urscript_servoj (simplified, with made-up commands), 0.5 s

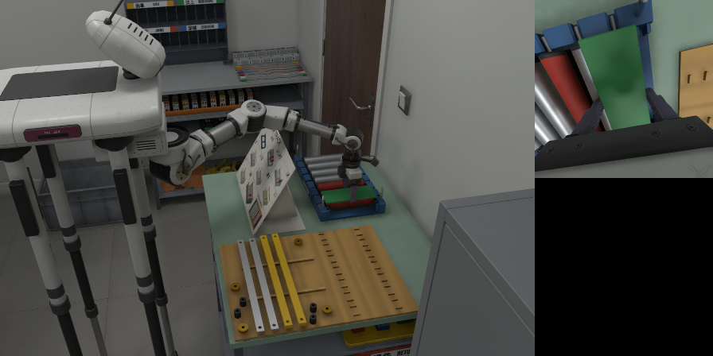R joints -42 98 109 67 -105 -76 -23, 867 106 73, 0 -1 -100, 1 -100 1, 74. Torso joints 674. Base. Camera 293 -1411 1169, 15 83 -54, 98 -18 -2
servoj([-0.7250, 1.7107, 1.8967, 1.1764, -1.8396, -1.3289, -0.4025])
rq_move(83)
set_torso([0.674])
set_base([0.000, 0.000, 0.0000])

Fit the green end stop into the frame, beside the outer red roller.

servoj([-0.7248, 1.7143, 1.8966, 1.1791, -1.8380, -1.3304, -0.4055])
rq_move(48)
set_base([0.000, 0.000, -0.0001])
